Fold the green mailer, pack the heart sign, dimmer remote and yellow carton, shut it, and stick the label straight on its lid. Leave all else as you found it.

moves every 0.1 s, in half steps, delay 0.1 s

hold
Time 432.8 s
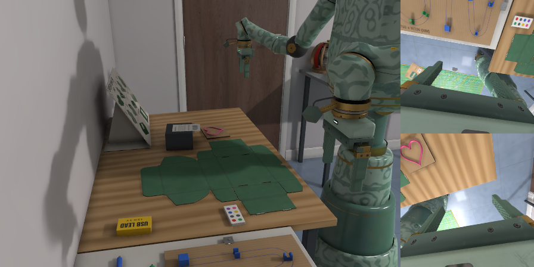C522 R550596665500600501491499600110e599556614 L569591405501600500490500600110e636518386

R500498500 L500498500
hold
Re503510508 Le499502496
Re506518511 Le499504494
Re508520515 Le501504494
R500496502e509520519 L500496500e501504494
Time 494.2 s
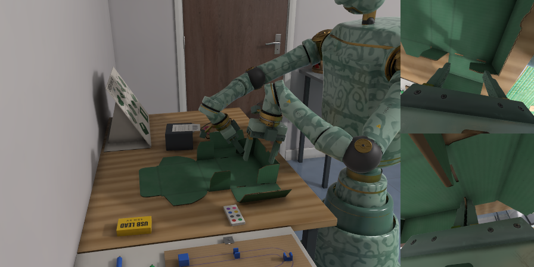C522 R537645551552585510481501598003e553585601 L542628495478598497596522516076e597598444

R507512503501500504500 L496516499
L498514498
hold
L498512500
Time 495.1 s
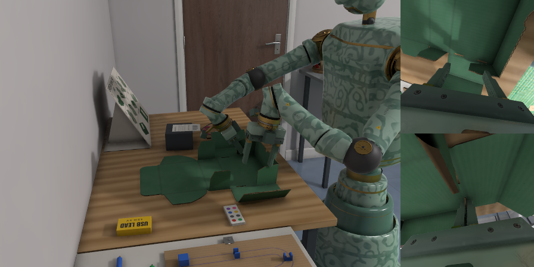C522 R537646551552585510482500598002e553586601 L541630495479598497596521516075e598599445

hold
hold
R500500500500500500530
hold
hold
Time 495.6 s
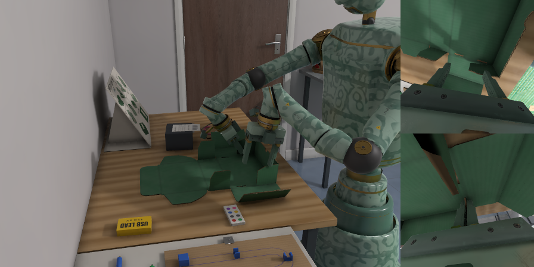C522 R537646551553585510482500598017e553586601 L541630495479598497596521516075e598599445

hold
R496494501500500502500
R478466499499500508500
R459436496498500512500
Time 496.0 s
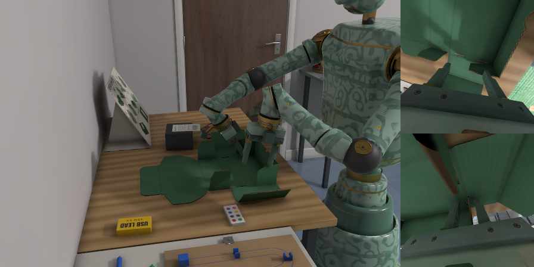C522 R537646551552585510482500598032e553586601 L541630495479598497596521516075e598599445

R447426496497500517500
R441432495495500523500
R432452492494500529500
R423474490495500531500
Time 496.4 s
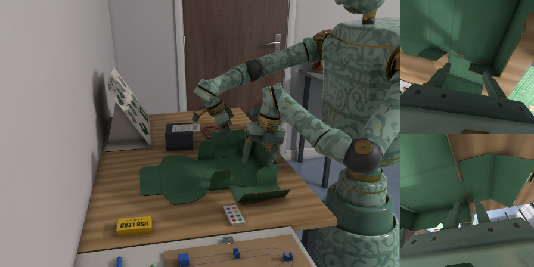C522 R526631550540591507482500598032e550576602 L541630495479598497596521516075e598599445

R413496485495500531500
R408512484496500529500
R442526489499500518500
R479536495499500508500
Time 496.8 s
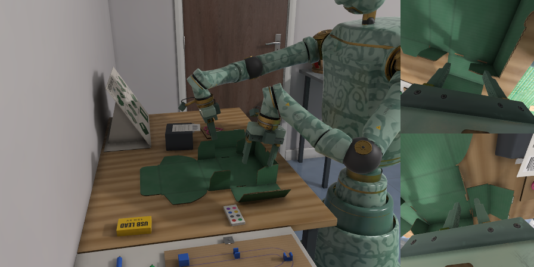C522 R507629547519598503482500598032e549574595 L541630495479598497596521516075e598599445

R498540498
R500538498
R500522500
hold
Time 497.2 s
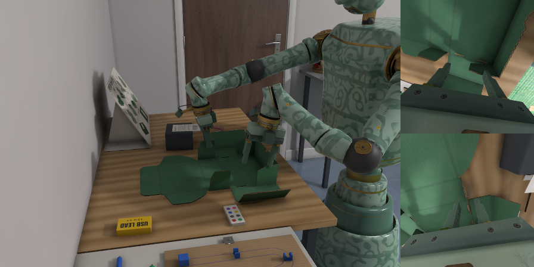C522 R505637546516599503482500598032e551577592 L541630495479598497596521516075e598599445

R500500500
hold
R500500498500500500494
R500500498
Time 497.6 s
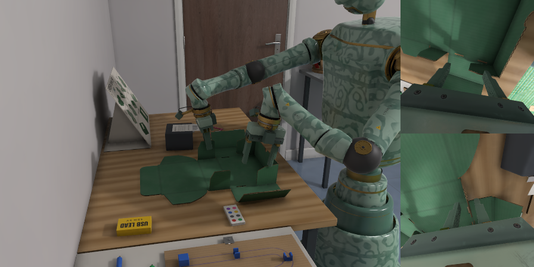C522 R505638546516599503482500598032e551577592 L541630495479598497596521516075e598599445

R501500496
R501500496500500500494
hold
R500500500500500500494
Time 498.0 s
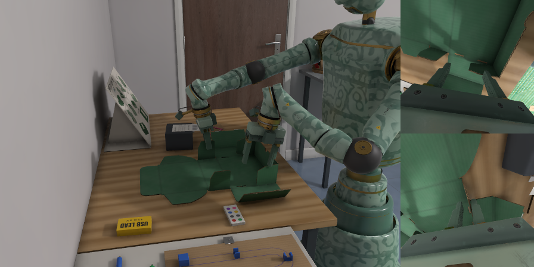C522 R505638545516599503482500598020e551577591 L541630495479598497596521516075e598599445

hold
R500500500500500500495
hold
R500500500500500500497
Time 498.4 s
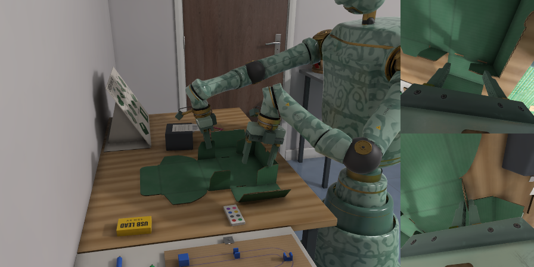C522 R505638545516599503482500598009e551577591 L541630495479598497596521516075e598599445

hold
R500500500500500500497
R500500500500500502500
R502496502500500514500
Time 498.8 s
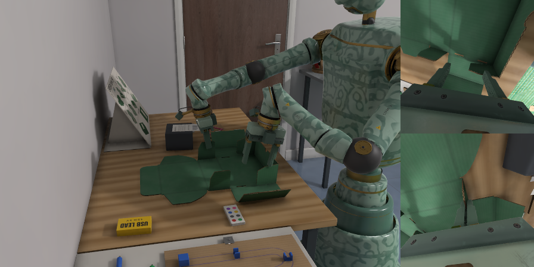C522 R505638545516599502482501598002e551577591 L541630495479598497596521516075e598599445

R509494503498500527504
R511494504495500533500
R513496504495500535500e513528569
R513496504496498537500
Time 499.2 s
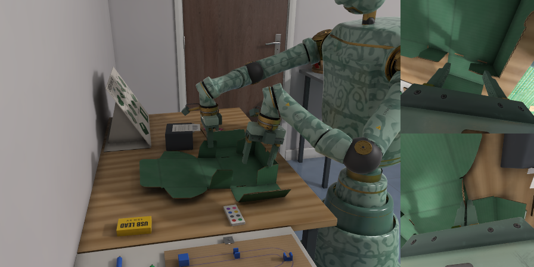C522 R507637545499600500483500598002e551580603 L541630495479598497596521516075e598599445

R515496504494498537500
R517498503494498537500
R516500501494498539500
R514500502495498535500
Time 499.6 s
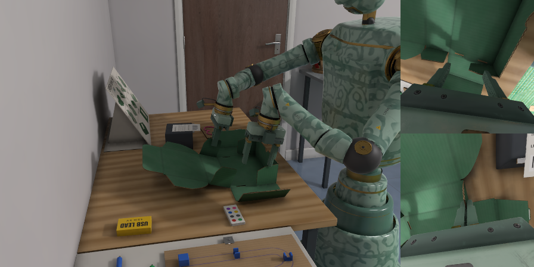C522 R510636546471596495483500599002e555586616 L541630495479598497596521516075e598599445

R514502502495498531500
R514504502495496533500
R516506501495496535500
R516508501497498531500
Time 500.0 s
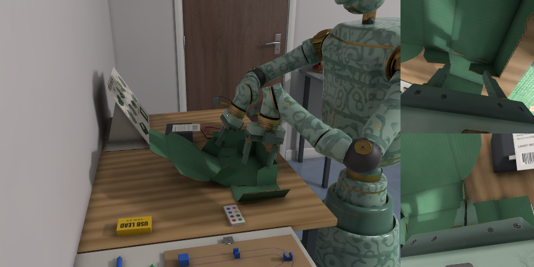C522 R513635547446584491483500599002e559591623 L541630495479598497596521516075e598599445

R516510501498498527500
R521516503498498514500
R527524504500498500500
R531532503505498479500
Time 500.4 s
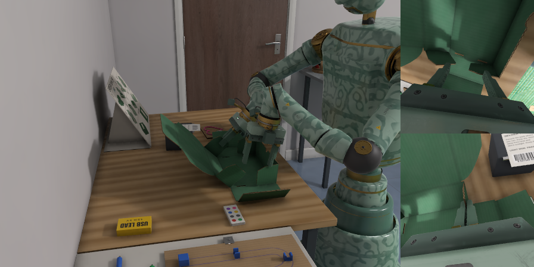C522 R517636547429569487483501599002e564596626 L541630495479598497596521516075e598599445

R531538505508498462500e491492493
R527540504511498452504e484484488
R521538503512496448500e481482481
R518536501512496446500
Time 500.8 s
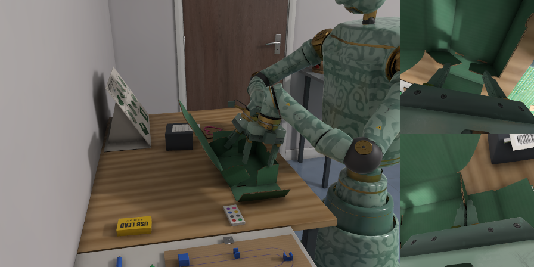C522 R522640548442581490484501599003e563595626 L541630495479598497596522516075e598599445

R514530502510498450500
R512528500508498460500
R510526500508498470500
R508524501504498487500
